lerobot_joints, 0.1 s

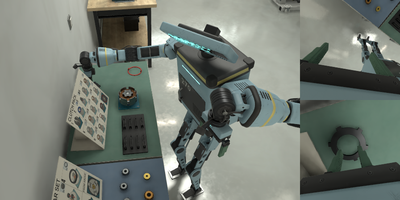R joints 69 43 -35 38 51 -91 3, 529 -579 51, 0 0 -100, -34 -94 0, 40. L joints 19 125 17 110 133 -101 26, 275 408 446, 0 0 -100, 0 -100 0, 110. Torso joints 513. Base. Camera 704 799 1217, -29 -64 -71, -90 43 -1
{"right_j1.pos": 68.7, "right_j2.pos": 43.3, "right_j3.pos": -35.1, "right_j4.pos": 37.7, "right_j5.pos": 51.0, "right_j6.pos": -91.3, "right_j7.pos": 3.0, "right_grip.pos": 36, "left_j1.pos": 19.5, "left_j2.pos": 124.8, "left_j3.pos": 16.7, "left_j4.pos": 110.1, "left_j5.pos": 133.0, "left_j6.pos": -101.3, "left_j7.pos": 26.5, "left_grip.pos": 100, "t1.pos": 513.0, "forward.pos": 0.0, "left.pos": 0.0, "turn_left.pos": 0.0}

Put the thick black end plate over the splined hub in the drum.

{"right_j1.pos": 68.7, "right_j2.pos": 43.3, "right_j3.pos": -35.1, "right_j4.pos": 37.6, "right_j5.pos": 51.0, "right_j6.pos": -91.3, "right_j7.pos": 3.2, "right_grip.pos": 36, "left_j1.pos": 19.5, "left_j2.pos": 124.8, "left_j3.pos": 16.7, "left_j4.pos": 110.1, "left_j5.pos": 133.0, "left_j6.pos": -101.3, "left_j7.pos": 26.5, "left_grip.pos": 100, "t1.pos": 513.0, "forward.pos": -0.1, "left.pos": 0.0, "turn_left.pos": 0.0}
